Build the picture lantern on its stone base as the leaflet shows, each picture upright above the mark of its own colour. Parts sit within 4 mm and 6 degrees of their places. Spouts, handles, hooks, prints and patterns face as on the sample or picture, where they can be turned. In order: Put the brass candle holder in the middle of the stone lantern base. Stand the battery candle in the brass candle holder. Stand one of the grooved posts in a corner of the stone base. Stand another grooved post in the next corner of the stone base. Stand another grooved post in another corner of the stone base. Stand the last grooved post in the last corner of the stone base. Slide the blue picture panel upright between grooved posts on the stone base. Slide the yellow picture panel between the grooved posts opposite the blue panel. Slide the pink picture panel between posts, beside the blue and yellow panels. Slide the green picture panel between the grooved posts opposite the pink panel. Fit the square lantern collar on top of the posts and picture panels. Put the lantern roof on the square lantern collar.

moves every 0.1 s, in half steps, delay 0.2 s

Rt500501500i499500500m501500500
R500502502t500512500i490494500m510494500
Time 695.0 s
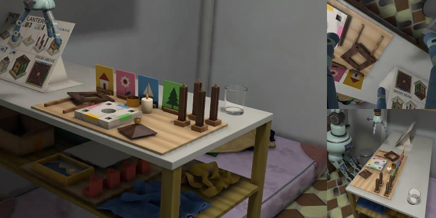C518 R404565629500600501421500561142t500418647i571541647m429541647e371455564

R503504503
R503506503t500511500i491495500m509495500
Rt500507499i491495499m509495499
Rt500506500i491495500m509495500
Rt500505500i491495500m509495500
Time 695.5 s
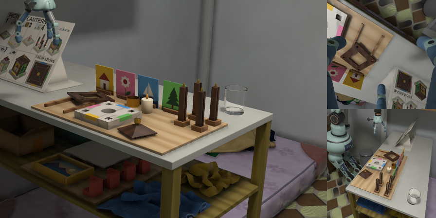C518 R405566630500600501421499561123t500431647i560535647m440535647e371456565

Rt500506500i490494500m510494500
Rt500507500i490494500m510494500
Rt500508500i490494500m510494500 B501498500
Rt500508500i490494500m510494500 B503493500
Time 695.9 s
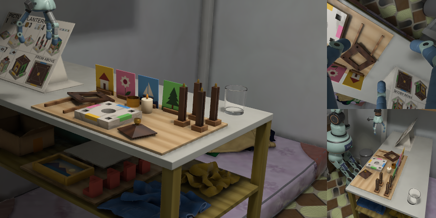C518 R404566630500600501421499561100t500438647i549528647m451528647e371456565

Rt500508500i490494500m510494500 B505486500
Rt500508500i491495500m509495500 B507480500
Rt500508500i495497500m505497500 B510475500
Rt500511500i497498500m503498500 B511470500
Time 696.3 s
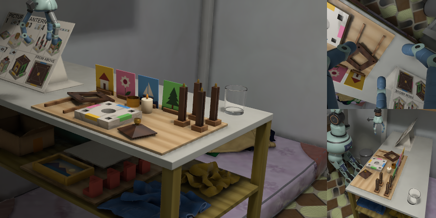C518 R408566628500600501421500561076t500448647i537521647m463521647e376456563

R502500500t500502500i497498499m503498499 B512467500
Rt500511498i483491495m517491495 B513466500
Rt500503500i498499500m502499500 B514465499
Rt500514497i487492496m513492496 B513466499
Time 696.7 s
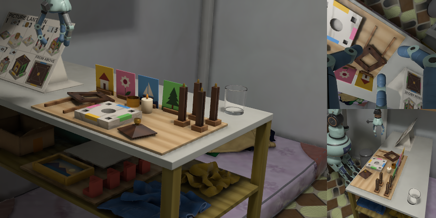C518 R422566624500600501421500561063t500456647i533519647m467519647e391456558

Rt500501501i508504502m492504502 B513467500
B512469500
B510473500
B508477500
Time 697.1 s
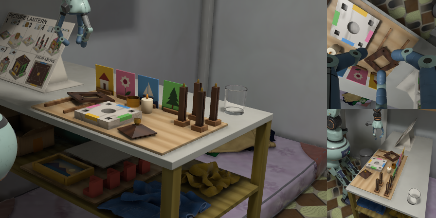C518 R438566619500600501421499561046t500466646i525514645m475514645e406456554

B506483500
Ri501501500m499501500 B504489500
B502495500
hold
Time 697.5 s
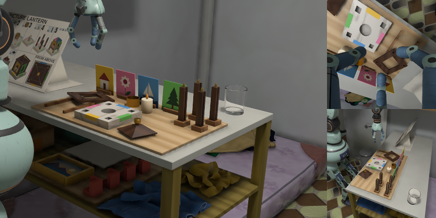C518 R447566616500600501421499561058t500463647i532518646m468518646e414456551

hold
hold
hold
R516500515501494498500
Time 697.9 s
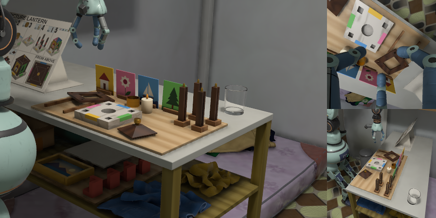C518 R447566616500600501421500561059t500463647i533519646m467519646e414456551

R530502532505488495500
R549506550509480494500
R562514564510474491500
R565532567511470487500
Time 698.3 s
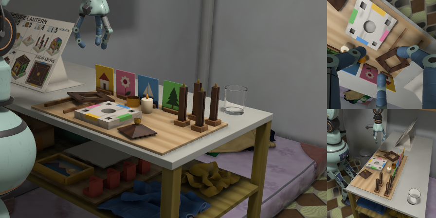C518 R452566621502600503417500556059t500463647i533519646m467519646e417458555

R563550566511468485500
R554568555511468485500
R546584547510468483500
R538592540510470483500
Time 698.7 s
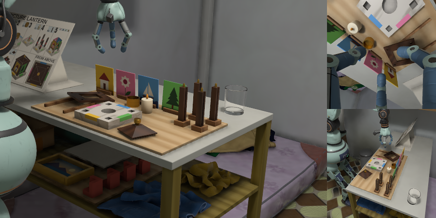C518 R466574635509599512407504536059t500463647i533519646m467519646e425465567

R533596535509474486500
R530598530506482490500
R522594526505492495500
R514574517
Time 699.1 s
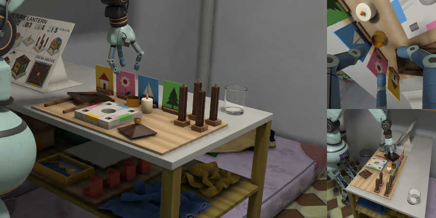C518 R474594644516597520402512517059t500463647i533519646m467519646e432476578

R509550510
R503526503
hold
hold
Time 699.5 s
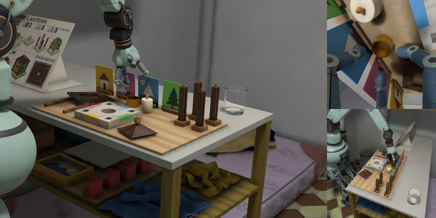C518 R477608647517596522402513515059t500463647i533519646m467519646e436484584

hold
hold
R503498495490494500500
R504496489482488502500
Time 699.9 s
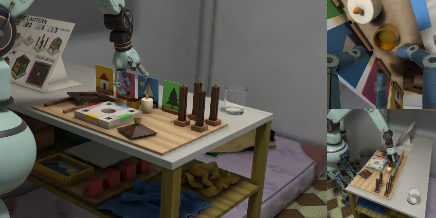C518 R477608647517596522402514515059t500463647i533519646m467519646e436483584

R505498486479486505500
R505498486479486505500
R505498486479486505500
R504496489482488504500
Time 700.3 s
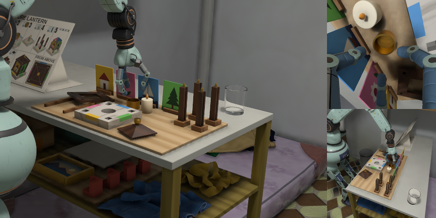C518 R478608644513599509401512504059t500463647i533519646m467519646e437485586

R502498491488492503500
hold
hold
hold
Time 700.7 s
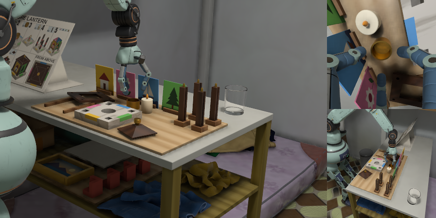C518 R478608642510599501401510496059t500463647i533519646m467519646e438487587

R500514502
R503530503
R505540503502500500500
R504544501t500506500i496498500m504498500
R502536500
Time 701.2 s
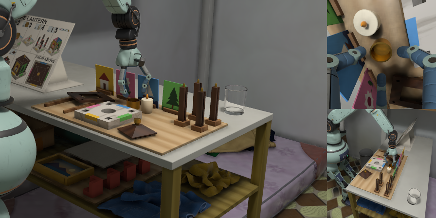C518 R479612643510599501401510497059t500463647i533519646m467519646e439490589

R502524500t500506500i496498500m504498500
R502512500t500506500i496498500m504498500
R500506500t500506500i496498500m504498500
Rt500506500i496498500m504498500
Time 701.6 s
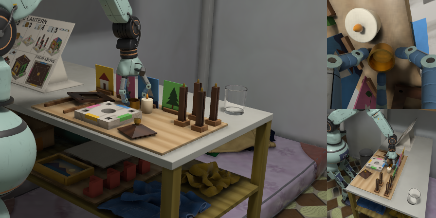C518 R479619643511599502401511497050t500469647i529517646m471517646e441494591

Rt500500499i501500500m504497500
Rt500502499i500499500m500499500
Rt500508497i492494497m507496497
R500496500t500514495i484490494m514492494
R497480497t500518493i479488491m519489491
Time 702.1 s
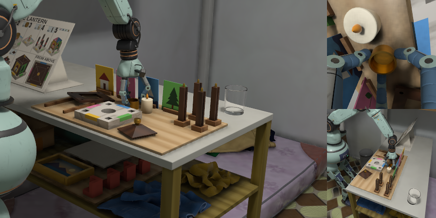C518 R479619643511599502401511497045t500471647i528517647m474515647e441494591

R492460492m518489492
R479444470500510500500t500516494i480487491
R465438445498520500500
R454448425498528500500
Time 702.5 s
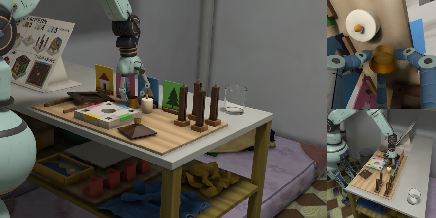C518 R478613641511599502401511498041t500474646i526517646m475515646e438487587

R451466413498532500500
R450492411498532500500
R454514418498528499500
R466528442498520499500
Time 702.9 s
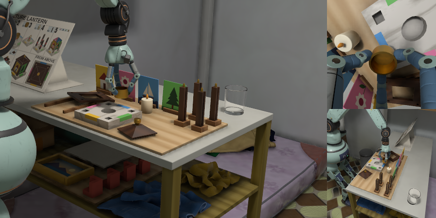C518 R468604624511599499402511519041t500474646i526517646m475515646e432474577

R480530466498510500500
R492518485
hold
hold
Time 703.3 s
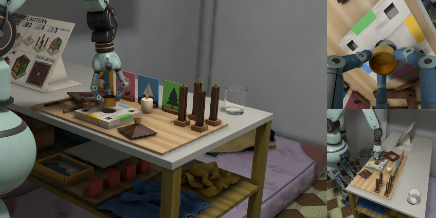C518 R462610613511599497405512530041t500474646i526517646m475515646e431474576

hold
R500506500501502504500
R502514500503502505500
R502514501503500503500t500515494i481486491m519490492
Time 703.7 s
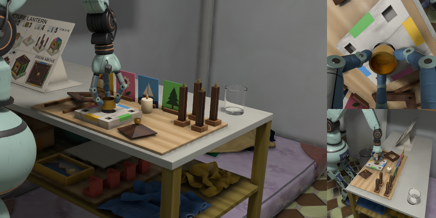C518 R462610613510599497405510531041t500474646i526517646m475515646e432474576

R500512500
R500510500
R500510500
hold
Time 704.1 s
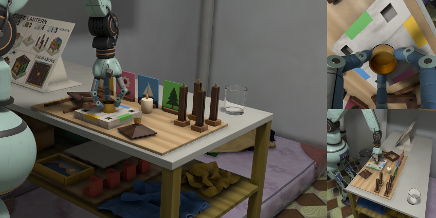C518 R462613613508600498405509531041t500474646i526516646m476515646e434476578

hold
hold
R500506500
R500514500t500511496i485490494m513492495
R500510500t500504499i495496499m505497499
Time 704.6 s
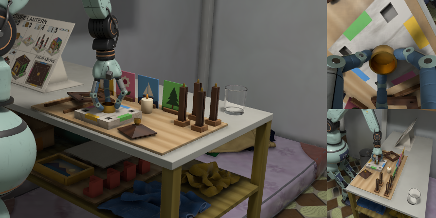C518 R462614613508600498405509531041t500474646i526516646m476515646e434477578

Rt500499500i501501500m499501500
Rt500497500i503502500m498502500
Rt500496499i505503500m496503499
Rt500492499i507504500m493504500
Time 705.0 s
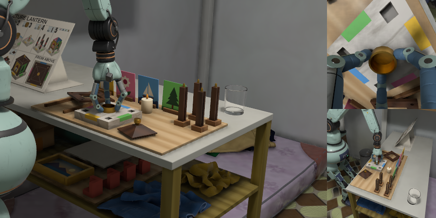C518 R462616613508600498405508531044t500472647i527516646m475515646e434477579

R500502500t500493500i508504501m492504501
Rm495502501
Rt500499500i506503501m496501501
Ri506503501
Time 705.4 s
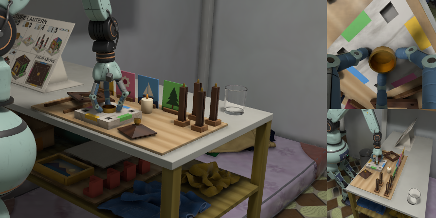C518 R462616613508600498405508531056t500464646i531519646m470518646e434477579

Rm496501501
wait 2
R502484501m496501501
R509462504t500502500i499499501m500499501
R531446519500496502500m503498500
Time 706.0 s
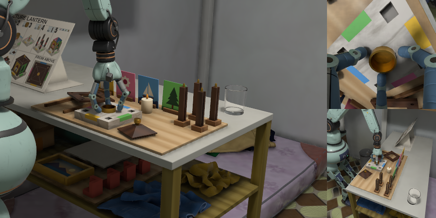C518 R462615613508600498405508531060t500464646i535520646m468518646e434477578

R553444535499490504500i496497500m504498500
R573460549499486506500i495497500
R585478556502486508500t500501500i497498499m504499499
R585492556502486508500t500507499i491495498m510495497
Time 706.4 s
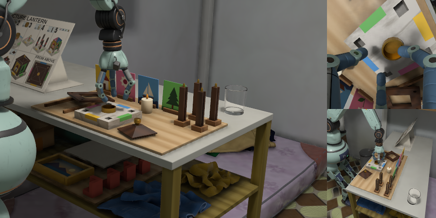C518 R470604619506600498404507526056t500466646i533519647m469517647e436476576

R582498553501486506500t500501500i497498499m504498499
R563500541501490504500t500499501i500500501m498501501
R541500527502494501500
R522500513i502501501m496502501
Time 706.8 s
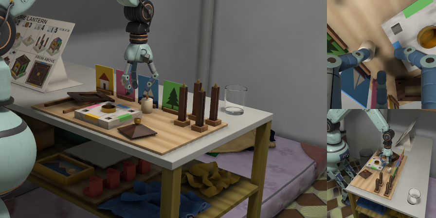C518 R488603631501600499401501516044t500469646i527515646m476514645e445486580

R507500504t500499500
R500500502500500500500
hold
hold
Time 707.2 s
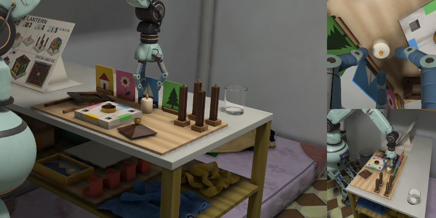C518 R492603633500600500401500514051t500466647i529517647m471517647e446488581

R500516500
R500532500502500500500
R500546500
R500550500t500505500i495497500m505497500
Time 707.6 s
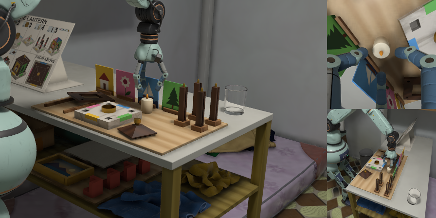C518 R492605633500600500401500514052t500466647i530517647m471517647e447490582

R500542500500498500500
R500530500t500505500i495497500
R500516500t500505500i495497500m505497500
Rt500505500i495497500m505497500
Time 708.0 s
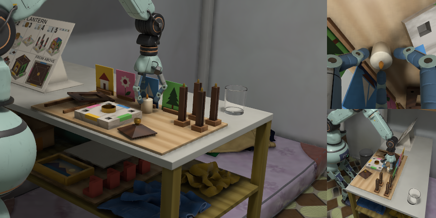C518 R492614633500600500401500513043t500470647i526515647m475515647e449495585

Rt500505500i495497500
Rt500501499i498499499m502499499
Rt500506497i492496496m508496496
Rt500511495i486492493m514492493
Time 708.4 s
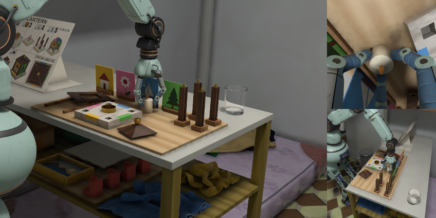C518 R492616633500600500401500513036t500474647i523513648m477513647e450495585

R500498500t500514495i482490492m517490492
R498484499t500513495i483491492
R493466496500502500500
R480450486500510500500
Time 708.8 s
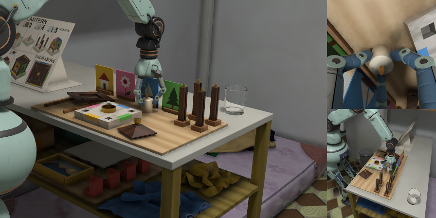C518 R492615633500600500401500513034t500475646i521512646m478512646e449494584

R464442476500516500500
R447446465500522500500
R432462456499524502500
R425480450499524502500
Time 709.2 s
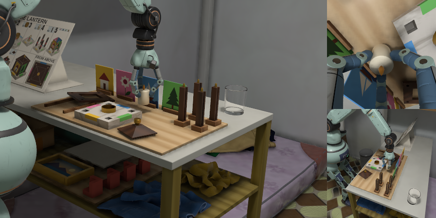C518 R486604630500600501402500522034t500475646i521512646m478512646e443482579

R423492450499524502500
R425498452498524500500
R435504458498520500500
R456512471500512502500
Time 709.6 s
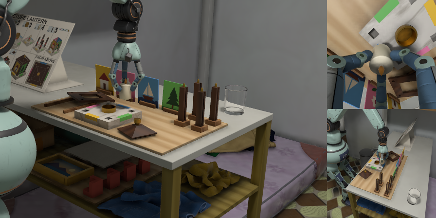C518 R470600619500600501408500540034t500475646i521512646m478512646e434472572

R476518483500506502500
R488514493
hold
hold
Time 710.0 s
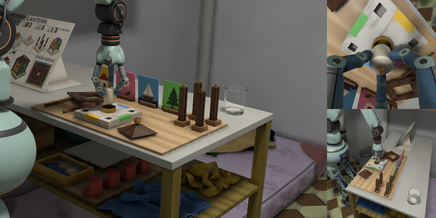C518 R462603613500600501412499547034t500475646i521512646m478512646e432471571

hold
R502508500
R502514500
R502514500502500500500
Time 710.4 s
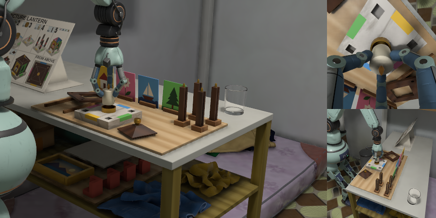C518 R462604613499600500412499547034t500475646i521512646m478512646e432471572

R500512500
R500510498
R500510500
hold
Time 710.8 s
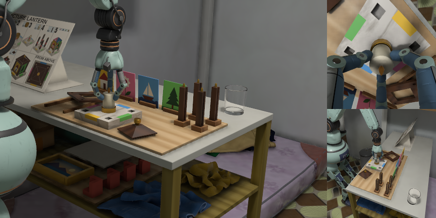C518 R462607613499600501412499547034t500475646i521512646m478512646e433472573

hold
hold
R500512500
R500524500
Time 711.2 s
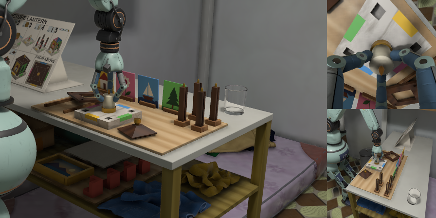C518 R462608613499600501412499547034t500475646i521512646m478512646e434473573

R500526500
R500520500t500509497i488493495m513493495
R500512498t500503499i496497499m504498499
R500504498t500499500i501501500m499500500
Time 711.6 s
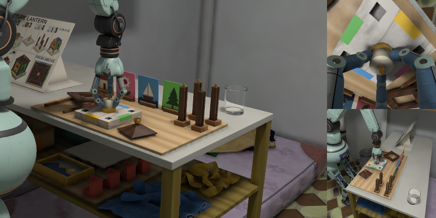C518 R462613613499600501412499547034t500475646i521512646m478512646e436476576

Rt500497500i503502500m498502500
Rt500495500i505503500m496503500
Rt500494500i506504500m495503500
Rt500496500i505503500
